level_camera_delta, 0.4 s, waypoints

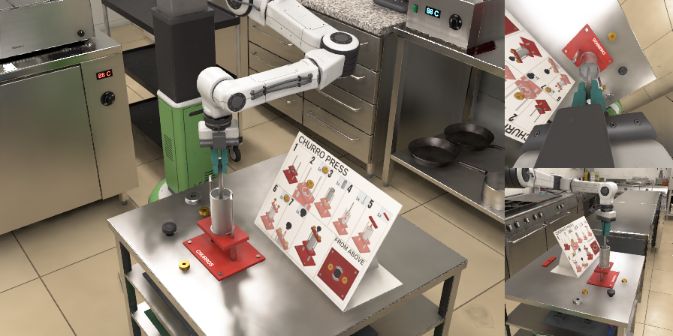R -90 852 1365, 0 100 0, -100 0 -8, 11. Base. Camera 1949, -1 53 85, 100 1 0

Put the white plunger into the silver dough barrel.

R500551500500500500489 B500500500
